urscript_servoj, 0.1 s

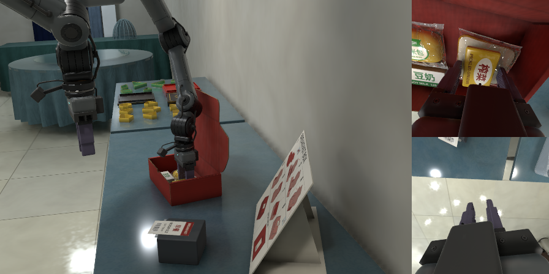R joints 22 91 -64 131 -55 -25 82, 220 -400 1146, 0 0 -100, 65 -76 0, 26. L joints 17 29 -81 70 -28 -40 140, 231 176 823, 0 0 -100, 63 -77 0, 73. Torso joints 758. Base. Camera 804 -1285 1479, -30 90 -30, 95 31 -4
servoj([0.3904, 1.5852, -1.1195, 2.2797, -0.9671, -0.4404, 1.4292]) # right
rq_move(184) # right
servoj([0.2934, 0.5032, -1.4120, 1.2135, -0.4923, -0.6994, 2.4391]) # left
rq_move(56) # left
set_torso([0.758])
set_base([0.000, 0.000, 0.0000])

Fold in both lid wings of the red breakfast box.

servoj([0.2928, 0.5085, -1.4091, 1.2238, -0.4964, -0.7039, 2.4416]) # left
set_base([0.000, 0.000, 0.0003])
